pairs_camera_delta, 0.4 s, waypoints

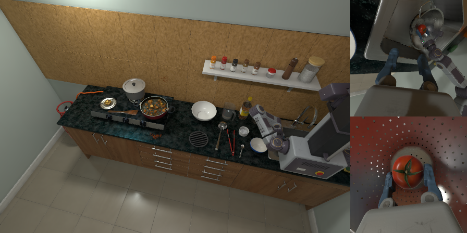R 1148 332 1818, -18 24 96, 93 -27 24, 59. L 900 190 1614, 48 52 71, 87 -39 -31, 40. Base. Camera 2336, 1 -64 -77

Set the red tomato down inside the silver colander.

R: position x=-1 y=+7 z=+14 rotation rx=+0.3 ry=-0.2 rz=-0.2 grip=-2 | L: position x=+0 y=+0 z=+0 rotation rx=+0.0 ry=+0.1 rz=+0.0 | base forward=+0 left=+0 turn_left=+0.0
